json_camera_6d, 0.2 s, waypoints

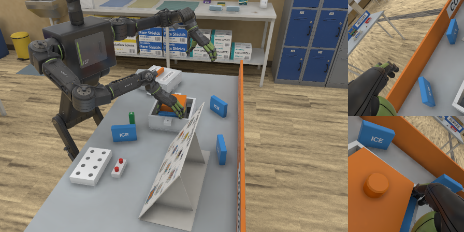R -22 -14 1380, 2 81 59, 98 10 -16, 96, tips 15 -13 122, 21 111 121, 4 111 123, -12 107 122, -28 104 102. L 132 -300 1437, 1 82 57, -77 -36 53, 96, tips 14 35 108, 21 -129 108, 4 -126 111, -13 -125 108, -31 -114 94. Base. Camera 865, -1 -82 -57
{"right": {"position": [-0.022, -0.014, 1.380], "rotation": [0.187, -0.581, 0.792, 0.982, 0.097, -0.161], "gripper": 0.096, "thumb": [0.015, -0.013, 0.122], "index": [0.021, 0.111, 0.121], "middle": [0.004, 0.111, 0.123], "ring": [-0.012, 0.107, 0.122], "little": [-0.028, 0.104, 0.102]}, "left": {"position": [0.132, -0.300, 1.437], "rotation": [-0.643, 0.442, -0.625, -0.766, -0.357, 0.535], "gripper": 0.096, "thumb": [0.014, 0.035, 0.108], "index": [0.021, -0.129, 0.108], "middle": [0.004, -0.126, 0.111], "ring": [-0.013, -0.125, 0.108], "little": [-0.031, -0.114, 0.094]}, "base": [0.000, 0.000, 0.000]}

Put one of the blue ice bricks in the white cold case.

{"right": {"position": [-0.023, -0.014, 1.380], "rotation": [0.187, -0.581, 0.792, 0.982, 0.097, -0.161], "gripper": 0.095, "thumb": [0.014, 0.000, 0.124], "index": [0.021, 0.095, 0.125], "middle": [0.004, 0.100, 0.125], "ring": [-0.012, 0.107, 0.122], "little": [-0.028, 0.105, 0.102]}, "left": {"position": [0.132, -0.300, 1.437], "rotation": [-0.643, 0.444, -0.625, -0.766, -0.358, 0.534], "gripper": 0.096, "thumb": [0.015, 0.034, 0.108], "index": [0.021, -0.126, 0.110], "middle": [0.004, -0.126, 0.112], "ring": [-0.013, -0.127, 0.107], "little": [-0.029, -0.120, 0.089]}, "base": [0.000, 0.000, 0.000]}
